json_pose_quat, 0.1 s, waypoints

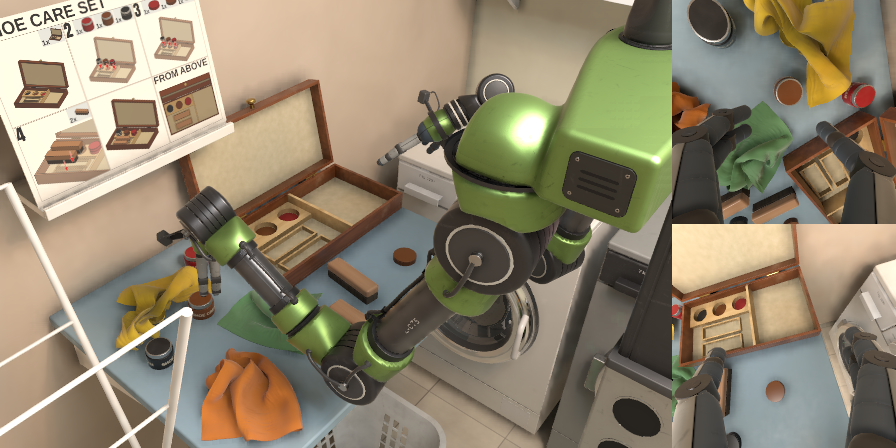R 528 -240 1102, 64 0 -77, -14 -98 -11, 126, tips 0 -75 146, 12 74 147, -12 74 147. L 646 247 1003, 19 -5 -98, 80 -57 18, 71, tips 0 45 146, 12 -44 147, -12 -44 147. Base. Camera -179 808 1815, 53 -61 -59, -75 -66 -1
{"right": {"position": [0.528, -0.240, 1.102], "rotation": [0.030, -0.936, 0.083, -0.340], "gripper": 0.126, "thumb": [0.000, -0.075, 0.146], "index": [0.012, 0.074, 0.147], "middle": [-0.012, 0.074, 0.147]}, "left": {"position": [0.646, 0.247, 1.003], "rotation": [0.066, 0.883, 0.459, 0.073], "gripper": 0.071, "thumb": [0.000, 0.045, 0.146], "index": [0.012, -0.044, 0.147], "middle": [-0.012, -0.044, 0.147]}, "base": [0.000, 0.000, 0.000]}

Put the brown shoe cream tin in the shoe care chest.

{"right": {"position": [0.528, -0.241, 1.101]}, "left": {"position": [0.675, 0.249, 0.971], "rotation": [0.048, 0.848, 0.526, 0.036]}}
